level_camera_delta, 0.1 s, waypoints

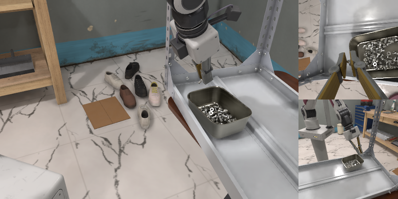R 142 349 613, 31 86 41, 45 25 -86, 10. Camera 1194, 0 57 82, 100 0 0

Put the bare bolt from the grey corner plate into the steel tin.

R529506444492496459497
